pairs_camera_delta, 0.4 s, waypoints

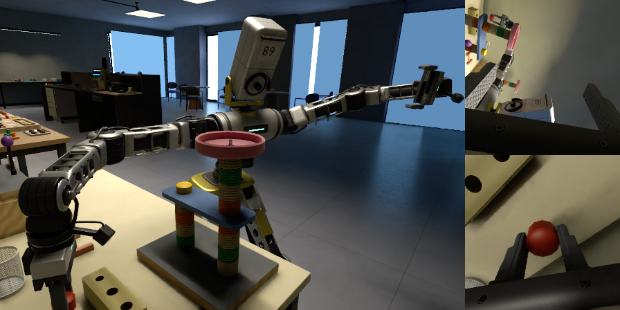R -308 267 520, -2 96 27, 36 26 -90, 37. L 585 -215 906, -81 13 -58, 12 -92 -37, 110. Base. Camera 533, 2 -96 -28

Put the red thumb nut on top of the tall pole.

R: position x=+74 y=-133 z=-21 rotation rx=+0.6 ry=-19.2 rz=-5.5 grip=-10 | L: position x=+0 y=+0 z=+0 | base forward=+0 left=+0 turn_left=+0.0
